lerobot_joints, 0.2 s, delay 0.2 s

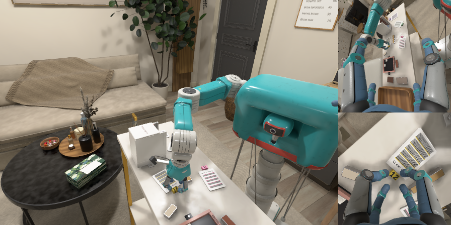R joints 91 30 -74 54 -93 96 51, 593 -168 39, -3 -14 -99, -99 17 1, 34, tips 0 -24 123, 24 0 123, 0 24 123, -24 0 123. L joints 70 65 -7 109 -60 89 -100, 389 195 349, 16 -77 -61, -98 -17 -5, 126, tips 0 73 123, 73 0 123, 0 -73 123, -73 0 123. Torso joints 363. Base. Camera 964 146 599, -64 -60 -48, -69 72 1
{"right_j1.pos": 91.2, "right_j2.pos": 29.6, "right_j3.pos": -74.1, "right_j4.pos": 53.6, "right_j5.pos": -92.7, "right_j6.pos": 96.2, "right_j7.pos": 51.3, "right_grip.pos": 27, "right_thumb_x.pos": 0.0, "right_thumb_y.pos": -23.9, "right_thumb_z.pos": 123.0, "right_index_x.pos": 23.6, "right_index_y.pos": 0.0, "right_index_z.pos": 123.2, "right_middle_x.pos": 0.0, "right_middle_y.pos": 23.7, "right_middle_z.pos": 123.4, "right_ring_x.pos": -23.5, "right_ring_y.pos": 0.0, "right_ring_z.pos": 123.5, "left_j1.pos": 70.3, "left_j2.pos": 64.8, "left_j3.pos": -7.1, "left_j4.pos": 109.3, "left_j5.pos": -60.3, "left_j6.pos": 89.3, "left_j7.pos": -99.7, "left_grip.pos": 100, "left_thumb_x.pos": 0.0, "left_thumb_y.pos": 72.7, "left_thumb_z.pos": 123.1, "left_index_x.pos": 72.8, "left_index_y.pos": 0.0, "left_index_z.pos": 123.1, "left_middle_x.pos": 0.0, "left_middle_y.pos": -72.8, "left_middle_z.pos": 123.1, "left_ring_x.pos": -72.8, "left_ring_y.pos": 0.0, "left_ring_z.pos": 123.1, "t1.pos": 362.8, "forward.pos": 0.0, "left.pos": 0.0, "turn_left.pos": 0.0}

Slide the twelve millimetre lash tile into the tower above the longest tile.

{"right_j1.pos": 89.5, "right_j2.pos": 29.9, "right_j3.pos": -74.8, "right_j4.pos": 54.9, "right_j5.pos": -93.7, "right_j6.pos": 94.4, "right_j7.pos": 52.0, "right_grip.pos": 27, "right_thumb_x.pos": 0.0, "right_thumb_y.pos": -24.2, "right_thumb_z.pos": 123.1, "right_index_x.pos": 23.7, "right_index_y.pos": 0.0, "right_index_z.pos": 123.2, "right_middle_x.pos": 0.0, "right_middle_y.pos": 23.9, "right_middle_z.pos": 123.4, "right_ring_x.pos": -23.6, "right_ring_y.pos": 0.0, "right_ring_z.pos": 123.4, "left_j1.pos": 70.3, "left_j2.pos": 64.8, "left_j3.pos": -7.1, "left_j4.pos": 109.3, "left_j5.pos": -60.3, "left_j6.pos": 89.3, "left_j7.pos": -99.6, "left_grip.pos": 100, "left_thumb_x.pos": 0.0, "left_thumb_y.pos": 72.7, "left_thumb_z.pos": 123.1, "left_index_x.pos": 72.8, "left_index_y.pos": 0.0, "left_index_z.pos": 123.1, "left_middle_x.pos": 0.0, "left_middle_y.pos": -72.8, "left_middle_z.pos": 123.1, "left_ring_x.pos": -72.8, "left_ring_y.pos": 0.0, "left_ring_z.pos": 123.1, "t1.pos": 362.8, "forward.pos": -0.1, "left.pos": 0.0, "turn_left.pos": 0.0}
